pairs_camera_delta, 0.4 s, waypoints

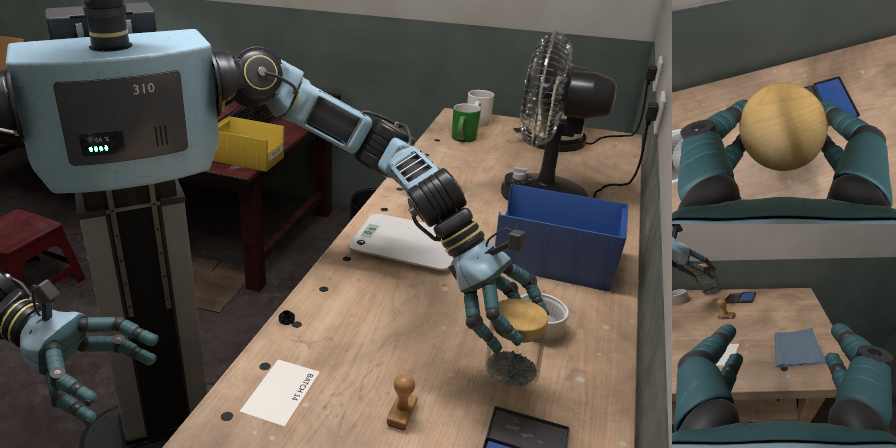R -277 192 825, 89 41 -22, -40 45 -80, 99, tips 19 -58 131, 19 57 131, -19 57 131, -19 -57 131. L 264 148 945, 53 85 -5, -65 37 -67, 65, tips 19 40 130, 19 -41 131, -19 -43 131, -19 42 131. Camera 1527, 1 -87 -49

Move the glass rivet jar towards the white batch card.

R: position x=+0 y=+0 z=+0 grip=+1 thumb thumb_x=+0 thumb_y=+0 thumb_z=+0 index index_x=+0 index_y=+0 index_z=+0 middle middle_x=+0 middle_y=+0 middle_z=+0 ring ring_x=+0 ring_y=+0 ring_z=+0 | L: position x=-133 y=-43 z=-66 rotation rx=+0.1 ry=+19.6 rz=+11.6 grip=-15 thumb thumb_x=+0 thumb_y=-37 thumb_z=-11 index index_x=+0 index_y=+56 index_z=-23 middle middle_x=+0 middle_y=+57 middle_z=-24 ring ring_x=+0 ring_y=-56 ring_z=-23
